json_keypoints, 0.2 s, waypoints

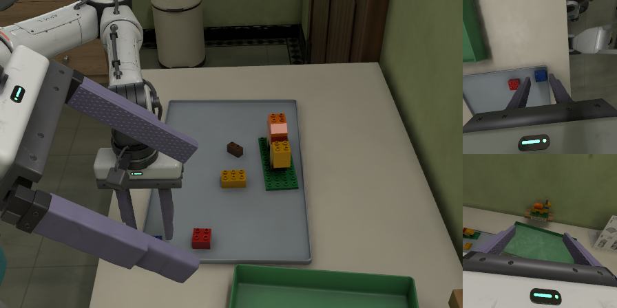R 458 -74 439, 78 14 -61, 18 -98 0, 128. L 317 231 55, 0 0 -100, -99 -10 0, 50. Base. Camera 551 -408 774, -11 76 -64, 99 12 -3
{"right": {"points": [364.9, -90.5, 512.9, 445.2, -1.3, 439.0, 471.1, -147.0, 439.3]}, "left": {"points": [316.5, 230.8, 174.9, 281.8, 227.4, 54.8, 351.8, 234.8, 55.0]}, "base": [0.0, 0.0, 0.000]}

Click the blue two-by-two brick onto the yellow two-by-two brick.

{"right": {"points": [365.6, -90.0, 513.3, 445.4, -0.6, 438.9, 471.2, -146.3, 438.8]}, "left": {"points": [316.4, 230.9, 173.9, 281.7, 227.5, 53.8, 351.8, 234.8, 54.0]}, "base": [-0.2, 0.0, 0.000]}
